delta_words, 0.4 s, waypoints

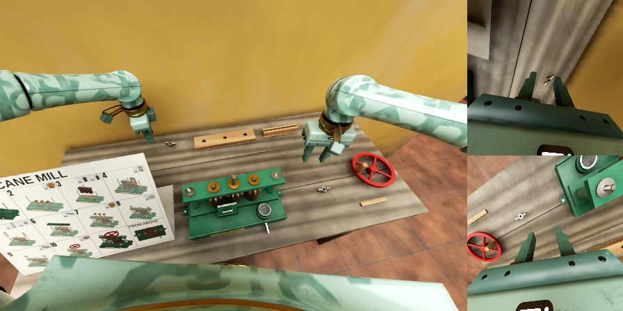R 239 449 302, -1 100 -8, -100 -1 6, 40. L -304 504 436, -5 100 3, -34 -4 94, 36. Base. Camera 622, 0 82 57, 100 0 0

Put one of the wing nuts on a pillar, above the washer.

R right 88 down 27 away 34 tipaway 12 tipright 1 L right 20 down 31 away 40 tipnear 3 cw 24 tipleft 7 B500500500
